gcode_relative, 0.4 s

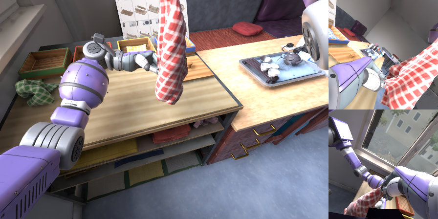R 551 -12 376, -10 16 -98, -15 97 17, 0, tips 15 56 121, 23 58 127, 3 46 122, -13 47 122. L 570 3 168, -66 -73 -21, -74 67 0, 0, tips 13 -49 122, 23 -51 126, 3 -48 126, -13 -47 122. Base. Head 0 50. Camera 197 1 435, 64 0 -77, 0 -100 0

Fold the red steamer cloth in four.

M100 (base) 4.1 22.7 -2.9
